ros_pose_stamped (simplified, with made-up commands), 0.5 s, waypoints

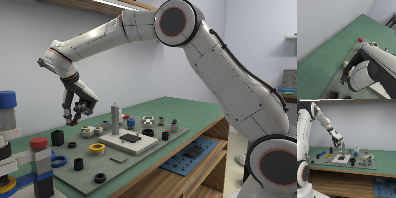R 741 243 92, 15 23 -96, 45 -88 -14, 0, tips 21 50 176, 23 82 178, 9 62 95, -14 58 84, -30 58 76. Base. Camera -117 462 359, 80 -56 -21, -57 -82 1
pose: {position: {x: 0.7409, y: 0.2426, z: 0.0916}, orientation: {x: -0.965, y: -0.222, z: -0.099, w: 0.095}}
gripper: {position: 0.0005}
thumb: {thumb_x: 0.0209, thumb_y: 0.0504, thumb_z: 0.1761}
index: {index_x: 0.0225, index_y: 0.0820, index_z: 0.1778}
middle: {middle_x: 0.0094, middle_y: 0.0623, middle_z: 0.0946}
ring: {ring_x: -0.0135, ring_y: 0.0576, ring_z: 0.0837}
little: {little_x: -0.0303, little_y: 0.0579, little_z: 0.0756}
base: {forward: 0.0000, left: 0.0000, turn_left: 0.000}

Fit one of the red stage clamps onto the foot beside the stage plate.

pose: {position: {x: 0.7065, y: 0.1934, z: 0.1816}, orientation: {x: -0.993, y: -0.048, z: -0.083, w: 0.066}}
gripper: {position: 0.0000}
thumb: {thumb_x: 0.0230, thumb_y: 0.0648, thumb_z: 0.1713}
index: {index_x: 0.0245, index_y: 0.0690, index_z: 0.1735}
middle: {middle_x: 0.0095, middle_y: 0.0630, middle_z: 0.0898}
ring: {ring_x: -0.0144, ring_y: 0.0595, ring_z: 0.0799}
little: {little_x: -0.0305, little_y: 0.0592, little_z: 0.0721}
base: {forward: -0.0001, left: 0.0003, turn_left: 0.000}
